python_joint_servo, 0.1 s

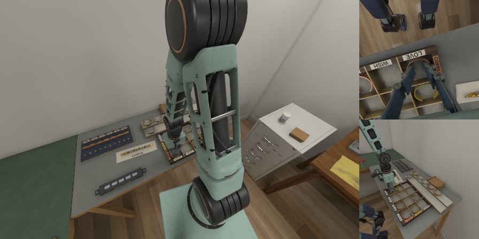R joints -7 23 4 143 -4 14 5, 309 56 29, -1 1 -100, -18 98 1, 34. Torso joints 399. Camera -5 114 683, 64 -17 -75, -26 -96 0
arm.servo_j([-0.126, 0.403, 0.068, 2.504, -0.075, 0.246, 0.083])
arm.gripper.move(0.034)
torso.move(0.399)

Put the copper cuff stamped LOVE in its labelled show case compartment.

arm.servo_j([-0.128, 0.412, 0.066, 2.504, -0.077, 0.237, 0.085])
